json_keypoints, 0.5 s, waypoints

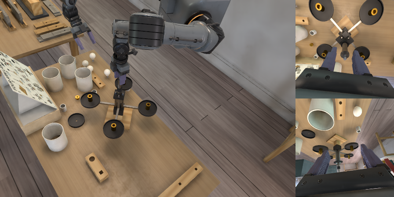R 447 -291 301, -32 55 -78, -86 -50 0, 83. L 348 95 364, 1 0 -100, -24 97 0, 43. Base. Camera 558 813 1145, -30 -56 -77, -93 34 12
{"right": {"points": [484.5, -356.3, 394.2, 491.1, -264.8, 301.2, 402.2, -316.5, 301.0]}, "left": {"points": [347.7, 94.2, 484.4, 340.8, 125.1, 364.4, 355.9, 64.0, 364.4]}, "base": [0.0, 0.0, 0.000]}

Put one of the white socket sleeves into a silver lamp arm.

{"right": {"points": [492.2, -396.7, 304.0, 499.1, -356.6, 184.9, 462.2, -423.0, 184.6]}, "left": {"points": [337.7, 118.7, 534.4, 301.3, 165.1, 415.4, 391.9, 96.3, 415.2]}}
